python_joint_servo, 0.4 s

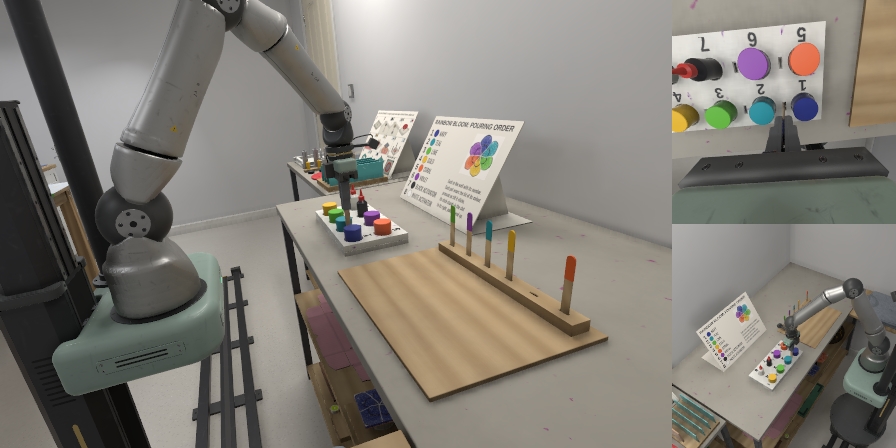R joints -7 27 23 109 -15 48 40, 473 202 107, 0 -2 -100, -3 -100 2, 2. Torso joints 493. Base. Camera 208 -686 383, 24 91 -33, 95 -29 -11
arm.servo_j([-0.118, 0.463, 0.406, 1.900, -0.269, 0.841, 0.699])
arm.gripper.move(0.002)
torso.move(0.493)
base.move(0.000, 0.000, 0.000)

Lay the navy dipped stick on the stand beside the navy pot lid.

arm.servo_j([-0.137, 0.495, 0.391, 1.910, -0.288, 0.801, 0.720])
arm.gripper.move(0.000)
